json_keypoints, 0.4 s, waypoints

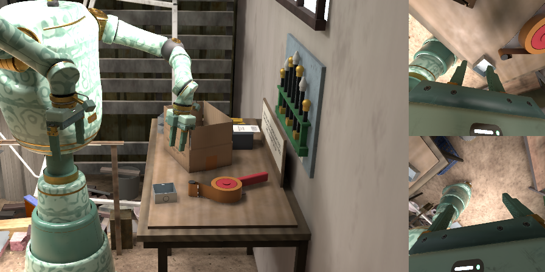R 288 -384 1139, 2 0 -100, 1 -100 0, 110. L 422 92 971, -9 -14 -99, 85 -53 -1, 44. Base. Camera 984 -1472 1693, -26 89 -38, 96 29 2
{"right": {"points": [286.4, -383.5, 1259.0, 287.9, -318.6, 1139.0, 288.8, -448.6, 1139.1]}, "left": {"points": [433.5, 108.2, 1089.2, 449.3, 74.8, 970.7, 395.2, 108.9, 971.1]}, "base": [0.0, 0.0, 0.000]}

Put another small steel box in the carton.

{"right": {"points": [286.3, -383.7, 1259.0, 287.8, -318.6, 1139.0, 288.7, -448.6, 1139.0]}, "left": {"points": [425.4, 33.6, 1007.7, 421.0, -6.0, 890.1, 389.9, 49.8, 889.8]}, "base": [0.0, -0.1, 0.000]}
